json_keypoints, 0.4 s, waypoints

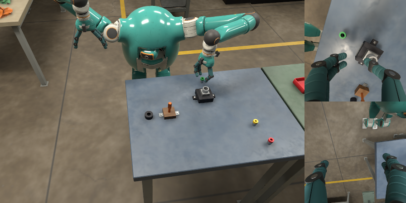R 305 -317 252, 0 0 -100, 0 100 0, 126, tips 0 -75 146, 12 74 147, -12 74 147. L 407 253 106, 1 -1 -100, 87 49 0, 40, tips 0 29 146, 12 -28 147, -12 -28 147. Base. Camera 1278 -59 912, -66 3 -75, 5 100 0
{"right": {"points": [304.4, -317.3, 372.4, 304.5, -390.3, 252.3, 304.5, -244.2, 252.4], "thumb": [0.0, -74.9, 145.6], "index": [11.5, 73.6, 146.7], "middle": [-11.5, 73.6, 146.7]}, "left": {"points": [406.8, 254.6, 225.5, 433.8, 267.5, 105.4, 381.1, 238.2, 105.6], "thumb": [0.0, 29.3, 145.7], "index": [11.5, -28.2, 146.7], "middle": [-11.5, -28.0, 147.1]}, "base": [0.0, 0.0, 0.000]}

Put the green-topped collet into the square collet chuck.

{"right": {"points": [304.5, -317.0, 372.4, 304.5, -390.1, 252.5, 304.6, -244.0, 252.4]}, "left": {"points": [347.9, 278.7, 189.1, 372.7, 294.4, 68.9, 321.8, 261.6, 69.3], "thumb": [0.0, 29.4, 145.7], "index": [11.5, -27.8, 146.6], "middle": [-11.5, -28.2, 147.1]}}
